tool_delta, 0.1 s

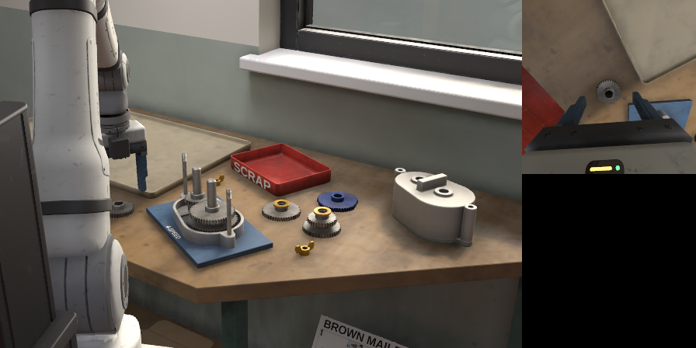R -264 527 1132, 0 100 0, 87 0 50, 86. Camera 573, 0 40 92, 100 0 0

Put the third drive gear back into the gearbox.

R500500518500500500478
